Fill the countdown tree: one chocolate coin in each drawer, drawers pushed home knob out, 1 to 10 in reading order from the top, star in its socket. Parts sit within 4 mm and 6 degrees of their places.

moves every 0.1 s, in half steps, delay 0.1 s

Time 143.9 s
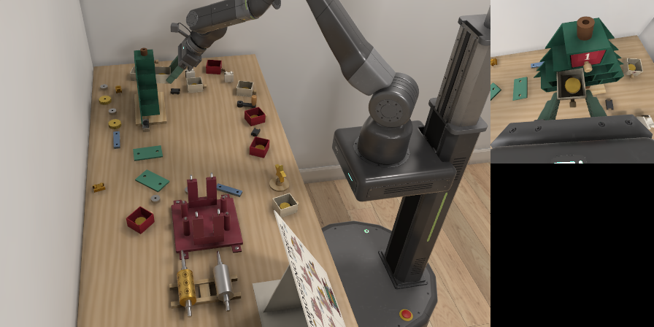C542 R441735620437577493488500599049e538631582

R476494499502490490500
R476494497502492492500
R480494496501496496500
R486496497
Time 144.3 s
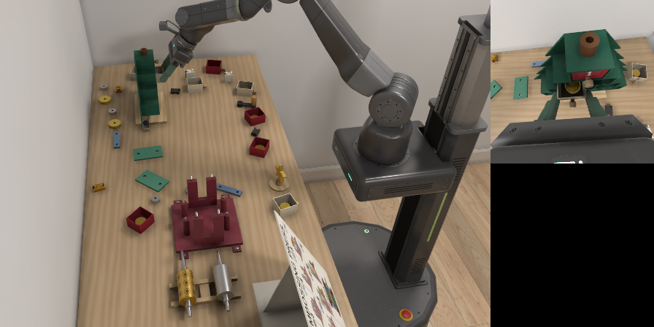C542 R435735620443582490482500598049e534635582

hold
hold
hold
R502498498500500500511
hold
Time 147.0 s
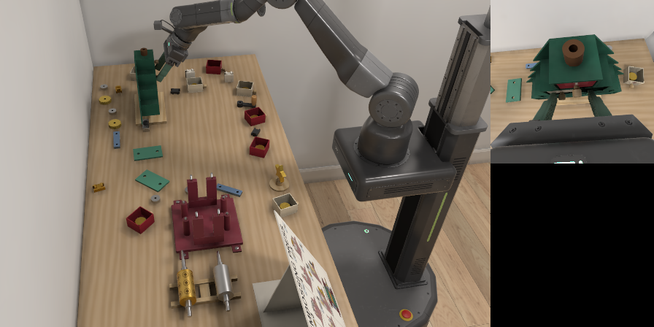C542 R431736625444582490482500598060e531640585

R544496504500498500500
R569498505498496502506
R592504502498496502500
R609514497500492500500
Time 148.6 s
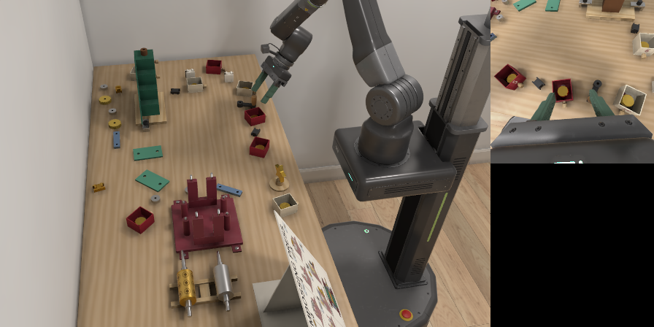C542 R519755619447581476459500591066e566620599

R529536482
R510522492500498500500
R503510497
hold
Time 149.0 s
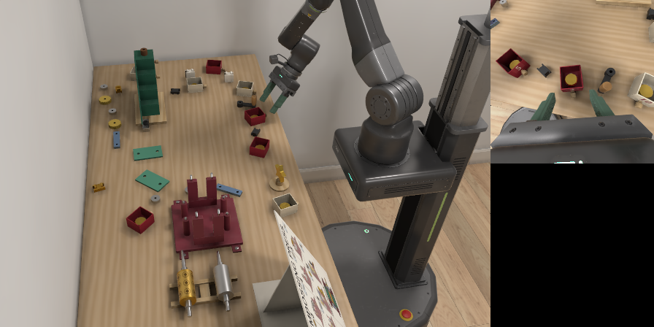C542 R524762617448581475456500590066e565623605

R500498498
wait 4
R498500500
hold
hold
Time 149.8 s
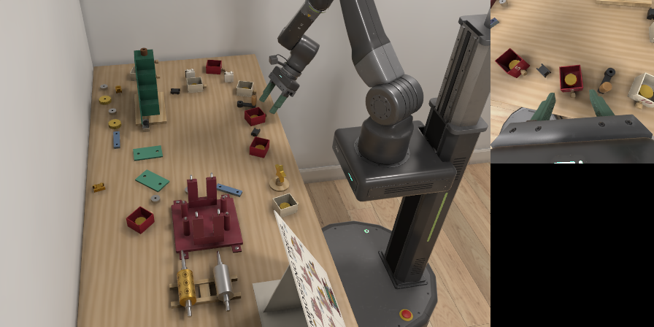C542 R524762617448581475457500590066e565624605

hold
R499504496
R495510493500498500500
R490518492500498498500
R484526490502498498500
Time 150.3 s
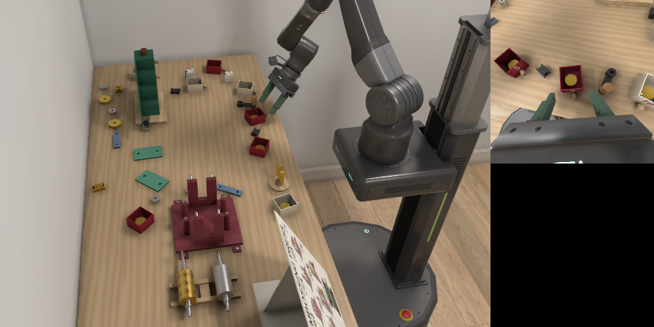C542 R523763616448581474456500590066e564625606

R482528490
R486524491500498500500
R489516494
R495510495
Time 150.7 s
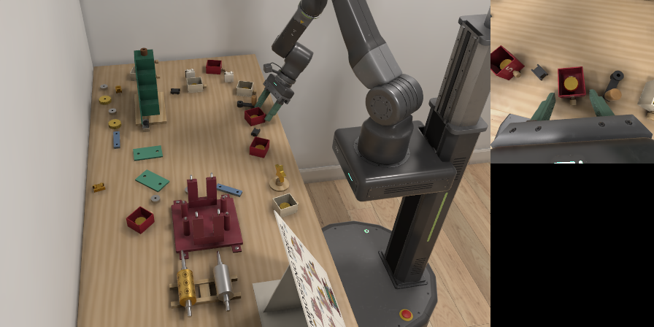C542 R520769614449582474455500589066e559629607

R499504496
R500500498
hold
R500498498500500500480
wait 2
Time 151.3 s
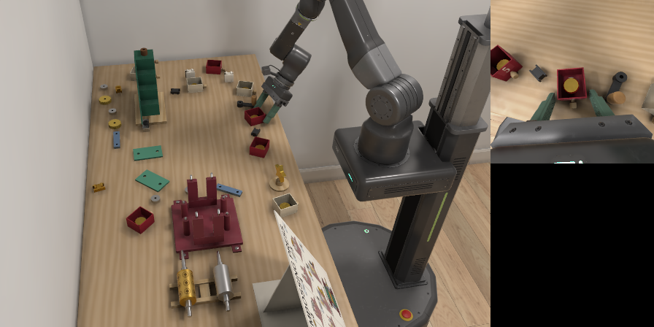C542 R519770614449582474455500589066e557630608

hold
hold
hold
hold
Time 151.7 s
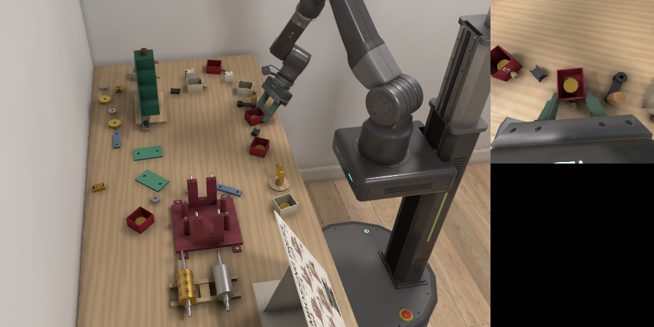C542 R519770614449582474455500589049e557630608

R502500500500500500496
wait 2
R500500498
R500498498
R500492498
R497480497
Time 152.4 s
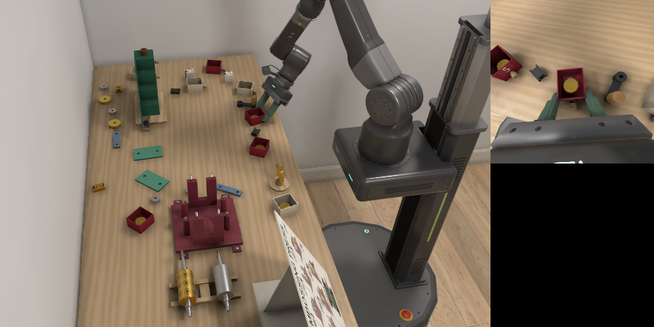C542 R519770614449582474455500589049e557630608

R478464499500502500500
R454452502500504500500
R421448505500508502500
R394448505500510502500
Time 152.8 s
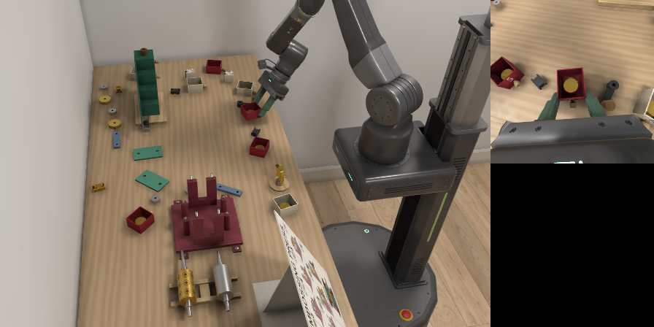C542 R514763614449582474456501590049e558626602

R381450509500510502500
R380450514499512504500
R383450527499512504500
R387450539499512504500
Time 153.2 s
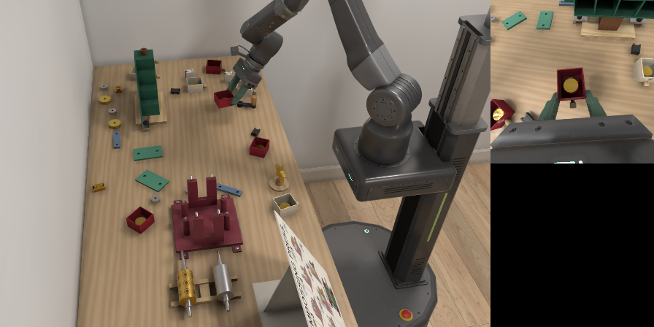C542 R489753617446581478463501593049e553624593

R391450550499512504500
R393450556501512504500
R395452557501512504500
R400456554499510504500
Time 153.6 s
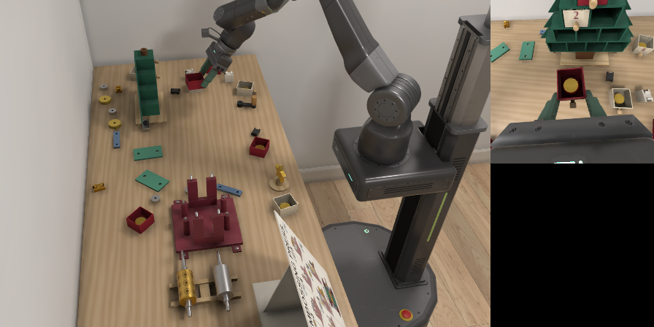C542 R464742627443580482471501596049e546628591

R414468538499504506500
R432480522498500510500
R457490509500498510500
R479496503501498506500
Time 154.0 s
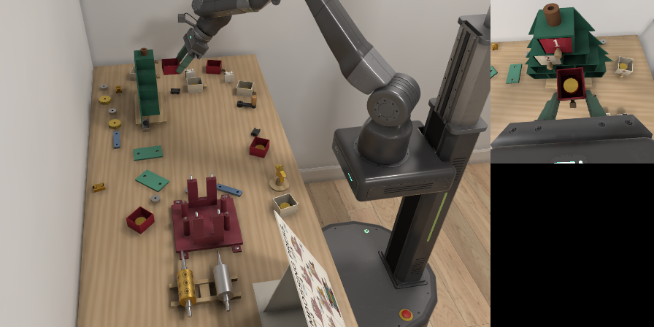C542 R445735636440578483475501597049e539636594

R492498498
hold
hold
hold
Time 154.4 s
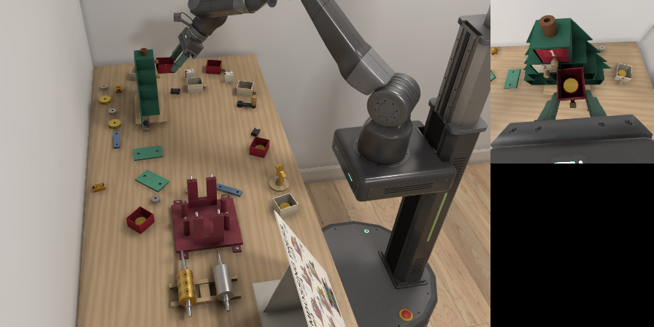C542 R442735636438576483474500597049e537638594

hold
hold
R504496499
hold
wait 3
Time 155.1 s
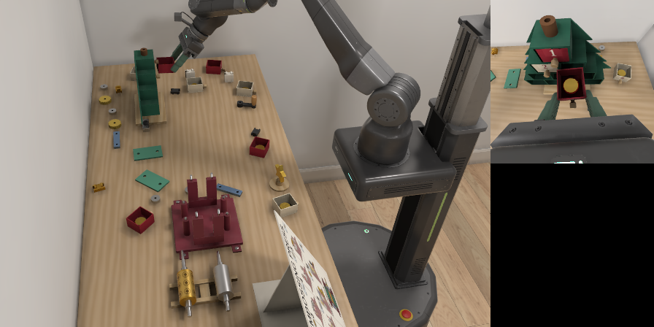C542 R442735636438576483474500597049e538638594

R498498498
R496498499
R494500499
R494500501
R492500500
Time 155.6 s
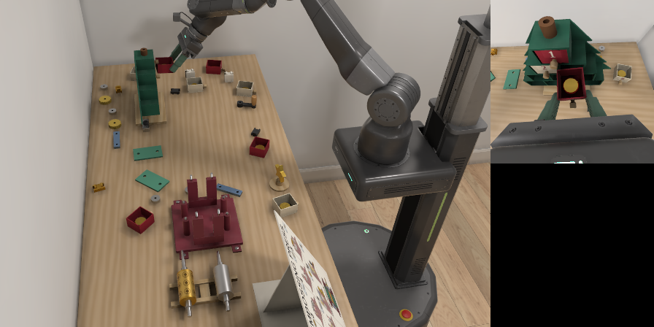C542 R441735636438576483474500597049e537638595

R493498496500502498500
R491496494501504496500
R486492491502506492500
R480492489502508490500
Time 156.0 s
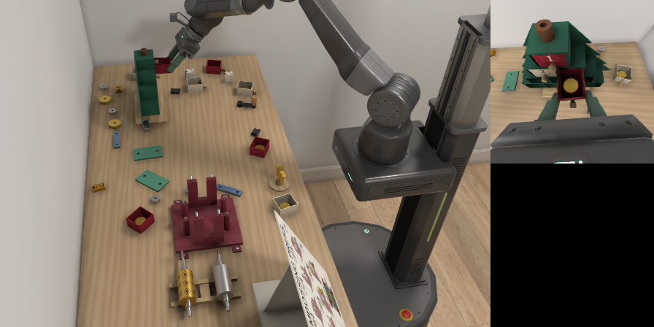C542 R439735636439577484475500597049e535639594

R476492489502510490500
R477494491502508490500
R483494492
R489496495502502500500
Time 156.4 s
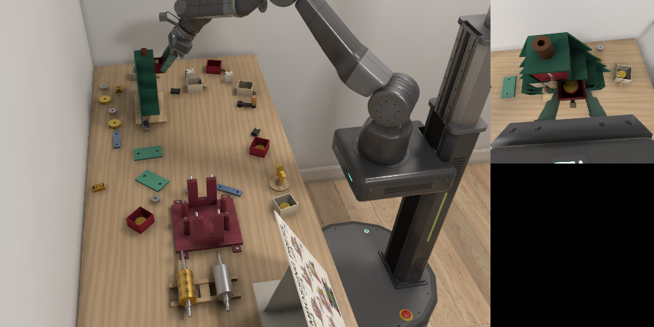C542 R433734634444582488481501598049e532641590

hold
R500498498500500500500
hold
hold
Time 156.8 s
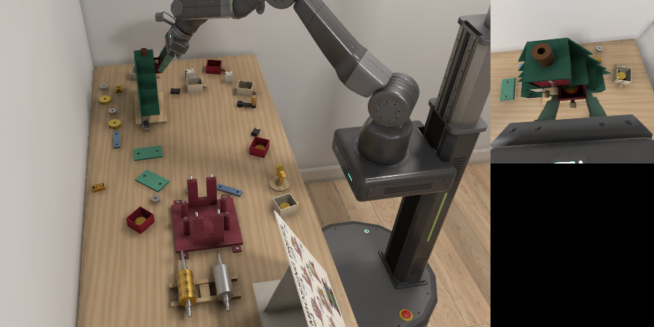C542 R432734634444582489482500598049e531642590

R502498498500500500511
hold
hold
hold
R505498497
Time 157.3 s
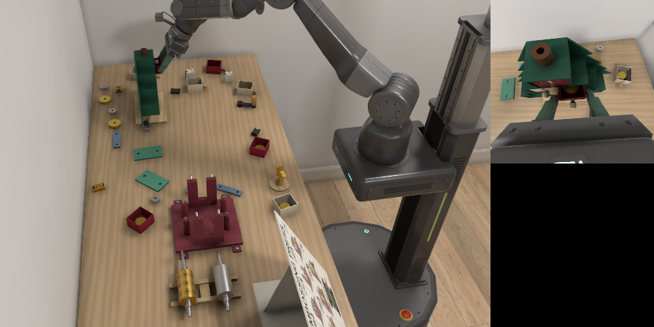C542 R432734634445583489482501598060e531642590

R520502500
R534504505502500502500
R533504509
R521504509
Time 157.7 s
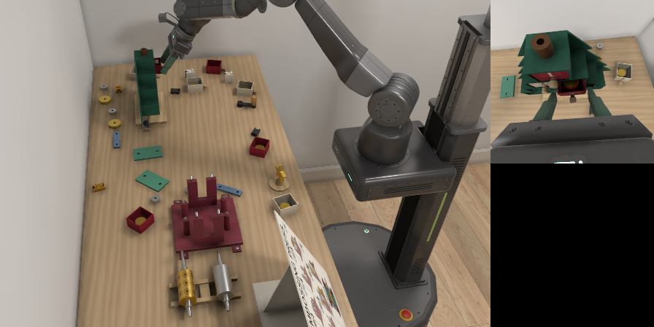C542 R435735634444582490482500598060e533640590

R507504516
R497502522
R488500518
R482498508
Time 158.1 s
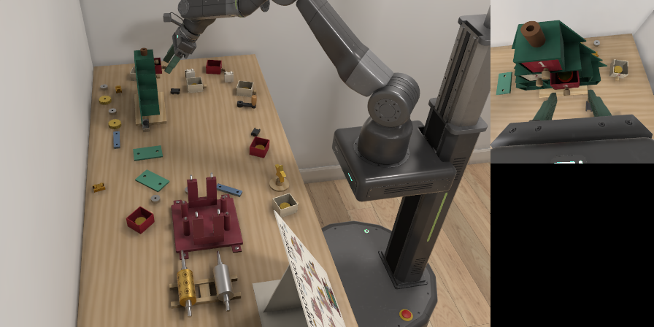C542 R437736638444582490482500598060e533641592

R476498499
R473496494
R475498492
R483498494
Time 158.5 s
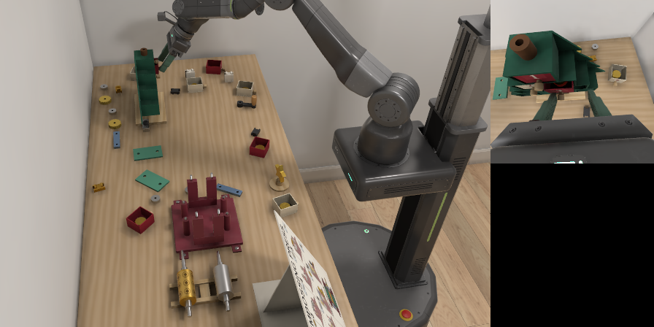C542 R432736639444582490482500598060e530645593

R493498496
hold
hold
hold
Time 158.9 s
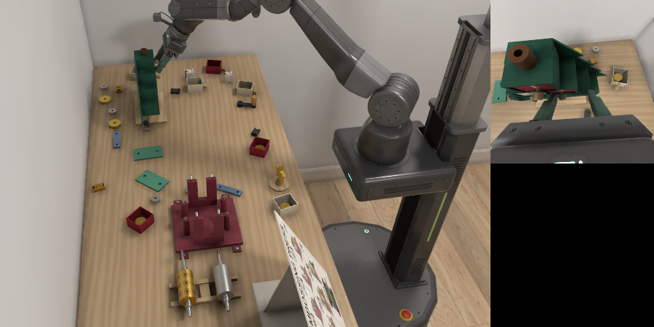C542 R429736638444582490482500598060e529647592

R508496500
R518496502
R536492506
R554490508500500500506
R565492510
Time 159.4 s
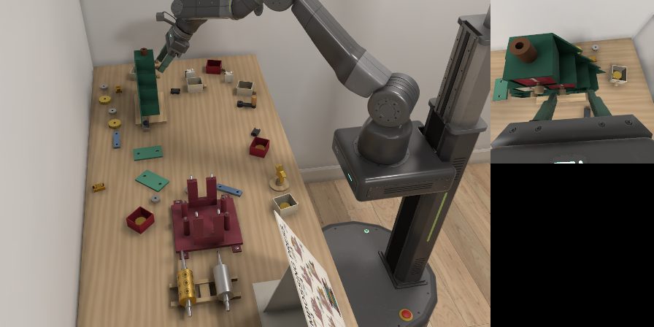C542 R433736639444582490482500598060e531644593

R565494510
R551496509
R532496503
R516498502
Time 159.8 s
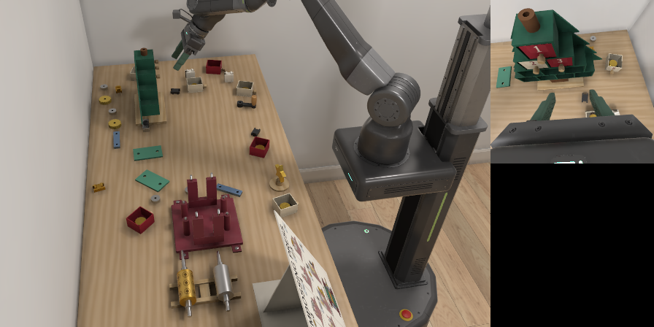C542 R445735641444582490482500598066e538637594

hold
hold
hold
hold
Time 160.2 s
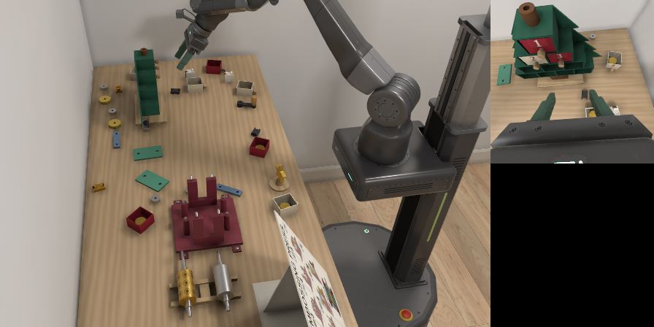C542 R447735642444582490482500598066e539636594

hold
B500502500
B500510500
B500520500
B500531500
B501541500
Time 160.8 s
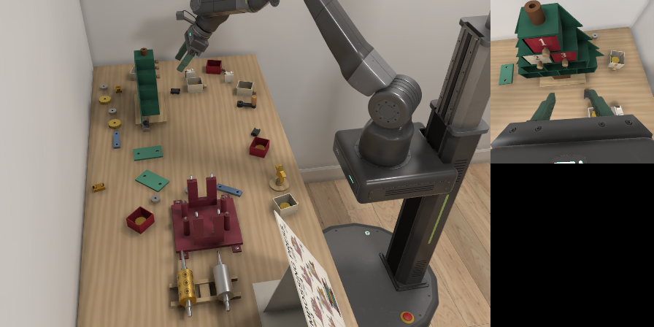C542 R448735638444582489482500598066e540636590

B501550500
B501556500
B500561499
B500565499
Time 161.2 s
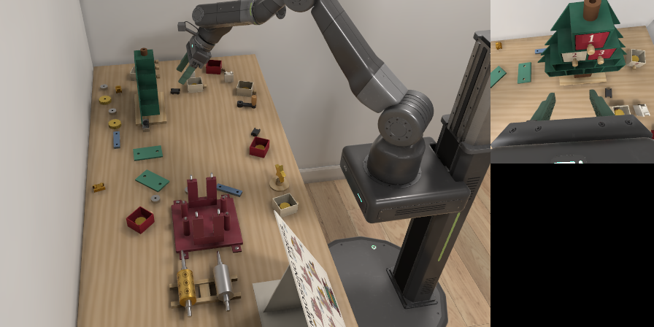C542 R451735617444582490482500598066e543636570

B500567500
B501567500
B501565500
B501562500
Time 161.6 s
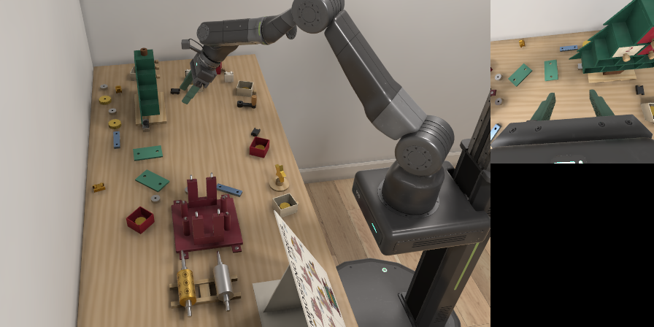C542 R457735589444582490482500598066e548636542

B500556500
B500549500
B500541500
B500531499
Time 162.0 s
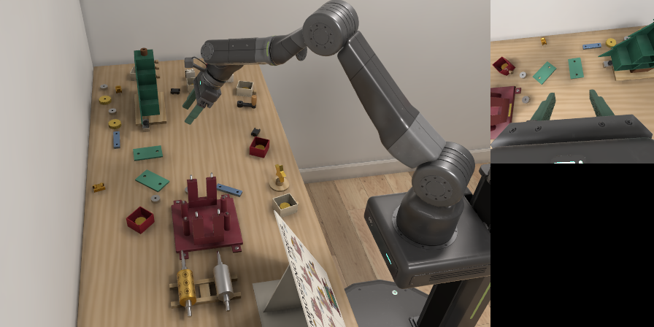C542 R461735565444582490482500598066e553636518

B500521500
B500510500
hold
hold
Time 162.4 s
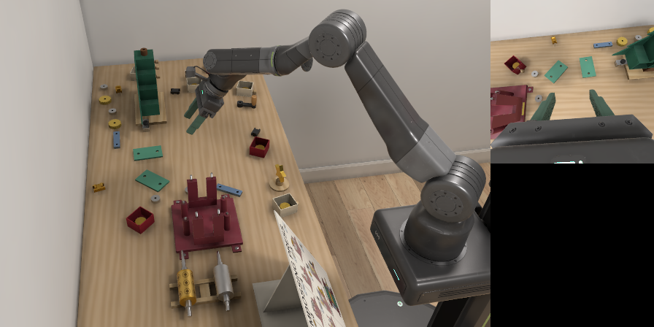C542 R463735555444582490482500598066e555636508

hold
hold
R513498488
R529498480500498500500
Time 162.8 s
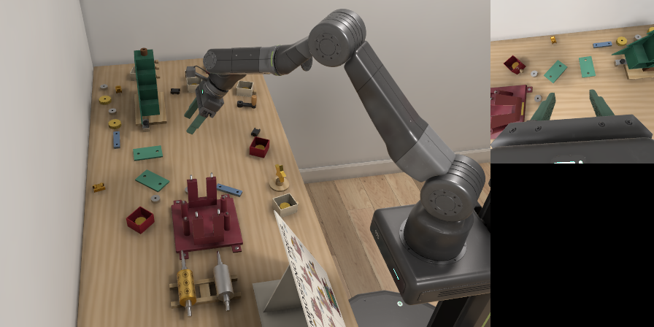C542 R463735556444582490482500598066e555636508

R556498461500494500500
R580500444500492500500
R595502431500492500500
R602502426500492500500
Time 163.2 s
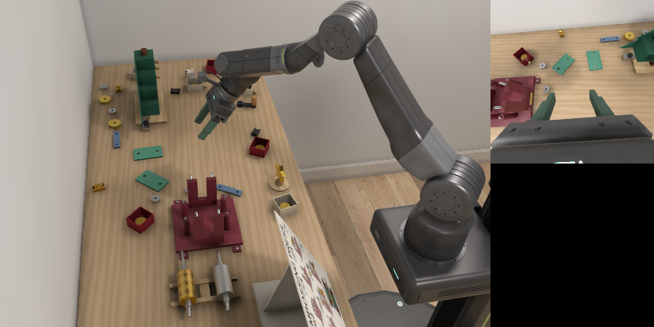C542 R474736548444582488479500598066e561629505

R607502425500490500500
R607502423500490500500
R607502423500490500500
R607504423498490500500
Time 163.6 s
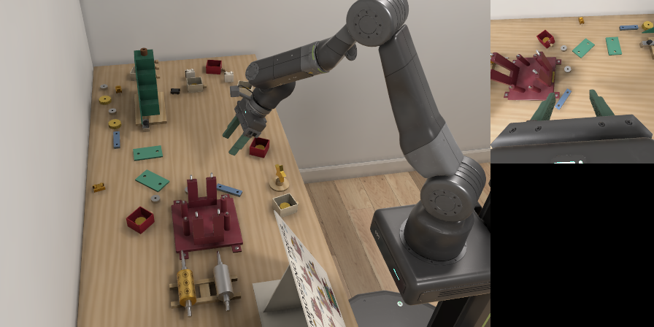C542 R496736532444582485473499596066e573617498

R607504425498490498500
R606506427500490498500
R604520439500490500500
R600538457498490500500
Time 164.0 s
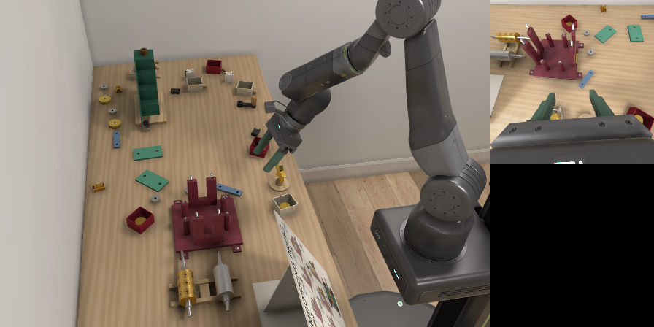C542 R519737516446582481466499594066e585609491

R591560479498490500500
R582578498500490500500
R564582506500492498500
R546572504498494498500
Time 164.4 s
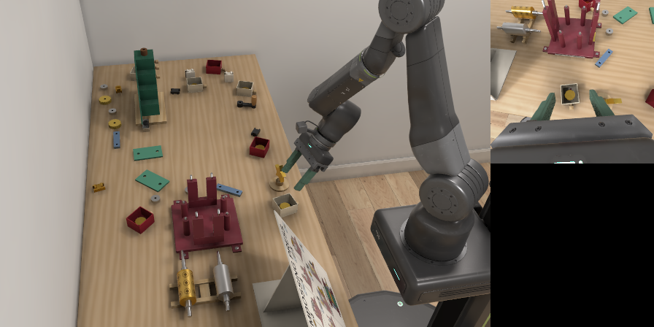C542 R539750511447582477460499591066e585612500

R525548499
R509526498
R502510498502500500500
hold
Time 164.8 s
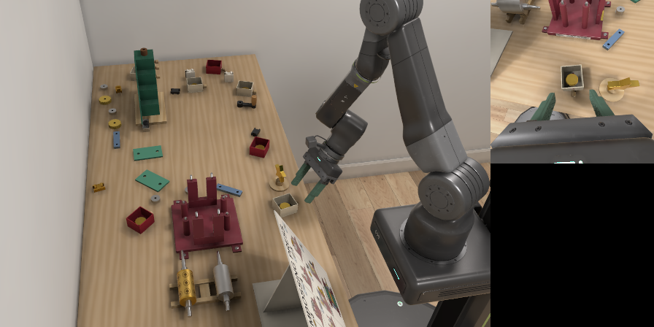C542 R545761512448582475457500590066e581620512

hold
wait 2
R498500498
hold
R498500498
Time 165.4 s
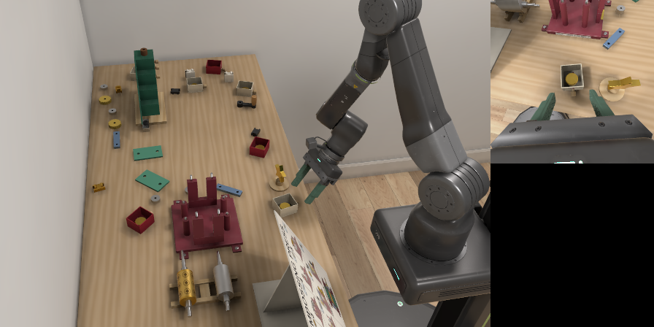C542 R545761512448582476457500590066e581620512

hold
hold
hold
R497504497
R493508494
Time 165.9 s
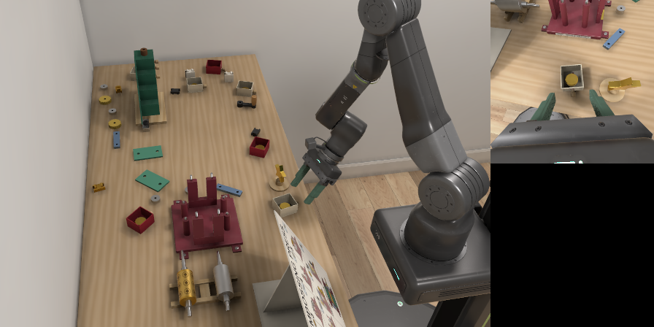C542 R545762512448582476457500590066e580620512

R488518491
R482526490
R482528490500502500500
R483524492
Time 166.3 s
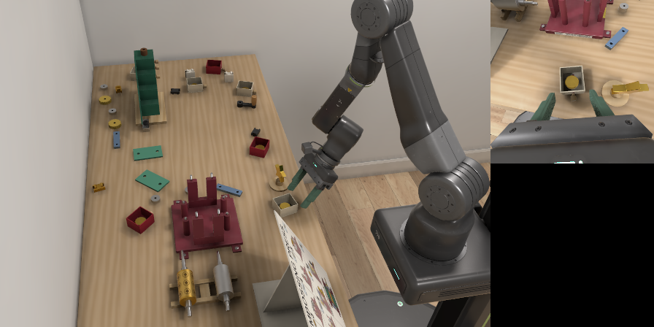C542 R542766510448582476457500590066e576623514

R489518494
R493510494
R499504496
R500500498
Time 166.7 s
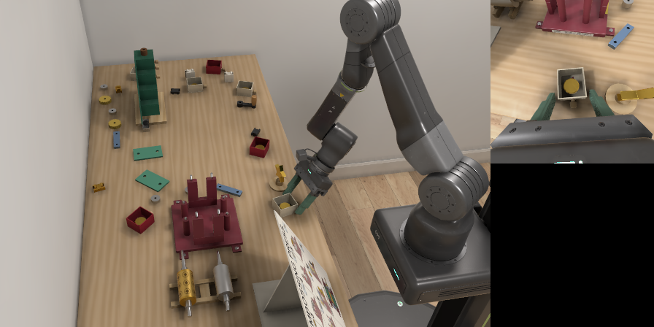C542 R539770509448582476458500591066e572627516

hold
R500500498500500500480
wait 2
R502498500
hold
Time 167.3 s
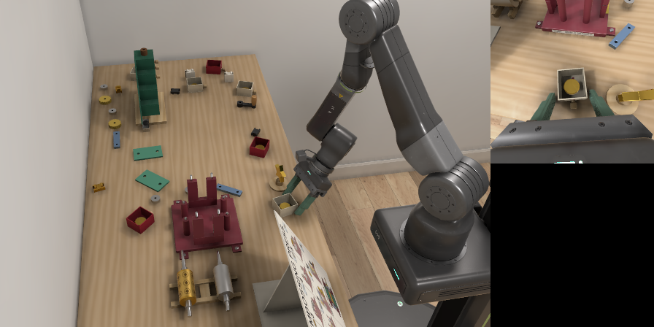C542 R539770509448582476458500591063e572628516

hold
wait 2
R500492498
R497482497
R489470495
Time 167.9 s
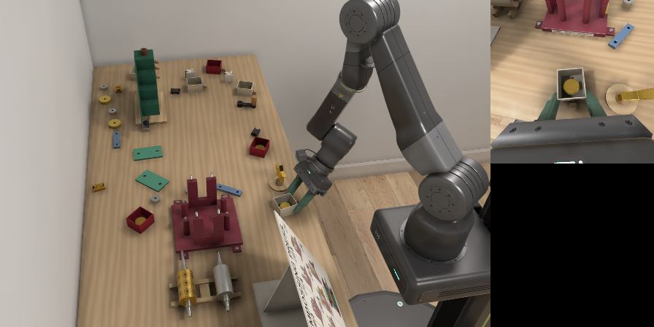C542 R539769509448582476458500591049e572627516

R475462492500502502500
R457456492500504502500
R442458493500506502500
R437466507500508502500
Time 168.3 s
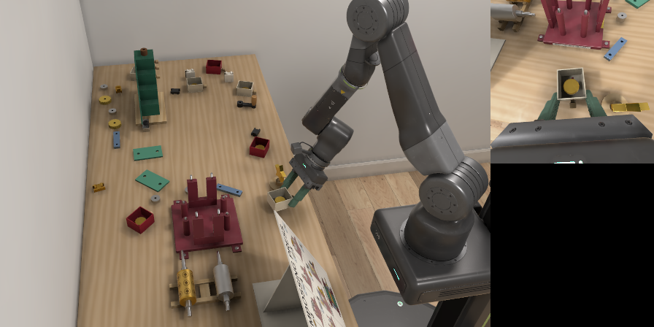C542 R533762508447582476459500591049e574621507

R444476520500508502500
R464488525
R485498523500502502500
R497500514
